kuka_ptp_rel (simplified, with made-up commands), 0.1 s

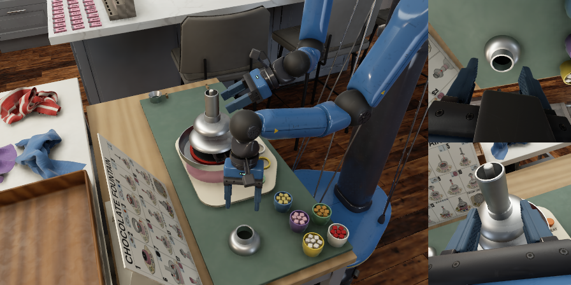R joints -48 1 113 -52 -75 -127, 513 7 259, 88 -17 -44, -18 -98 0, 59. L joints 2 22 83 -10 -99 -123, 586 276 126, 9 18 -98, -88 48 0, 63. Torso joints 687. Base. Camera 845 814 835, -25 -72 -64, -93 36 -3

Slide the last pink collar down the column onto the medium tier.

R: PTP_REL {A1 0.97, A2 0.03, A3 1.15, A4 -0.03, A5 -3.45, A6 0.43}
L: PTP_REL {A1 -1.80, A2 -0.84, A3 -1.22, A4 -6.64, A5 3.01, A6 5.07}
